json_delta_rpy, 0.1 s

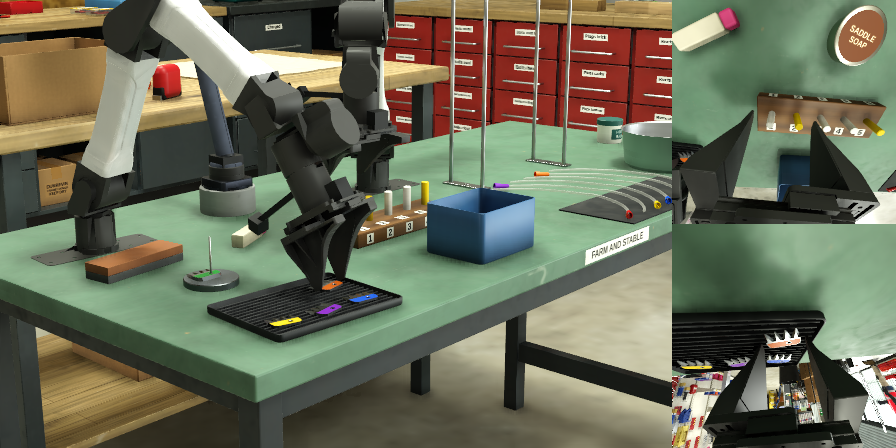R 477 -175 22, 49 13 -86, -26 96 0, 54. L 267 39 108, -4 1 -100, 2 100 1, 75. Camera 1604 -1136 490, -73 63 -26, 66 75 -1

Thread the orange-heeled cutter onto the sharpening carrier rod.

{"right": {"rotation": {"roll": -0.1, "pitch": -0.1, "yaw": 0.1}, "grip": 0.63}}
